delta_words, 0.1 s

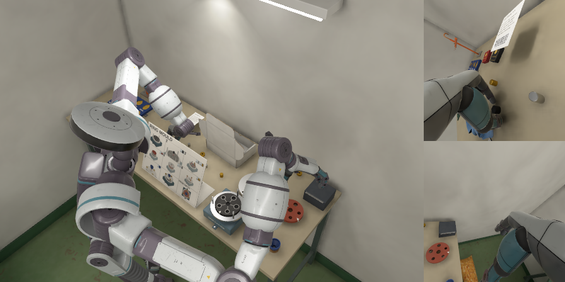R 277 1112 836, 0 100 0, 100 0 7, 119, tips 21 -14 152, 30 130 154, 6 130 155. L -316 1618 1535, -41 90 -13, 33 1 -95, 18, tips 21 -31 153, 23 -85 154, 9 -55 93. Base. Camera 2440, -3 72 69, 100 4 0

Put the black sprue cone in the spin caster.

R right 0t500500500 L right 1 up 3 near 1 close 1t501501500i500500500m500500500 B500500500
